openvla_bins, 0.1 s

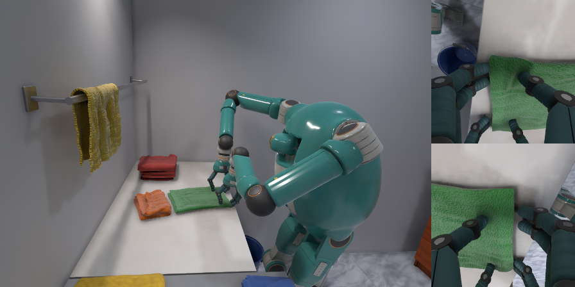R 17 226 1179, -14 98 14, 94 8 34, 40, tips 0 -29 145, 12 27 145, -12 28 146. L 52 262 1068, -22 91 35, -93 -9 -35, 39, tips 0 29 145, 12 -26 145, -12 -28 147. Base. Camera 1356, 6 -96 -29

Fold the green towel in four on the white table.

128 128 128 128 128 129 78 128 129 128 128 126 128 128 126 128 128 128 128 128 128 128 78 128 127 128 128 129 128 128 129 128 128 128 128
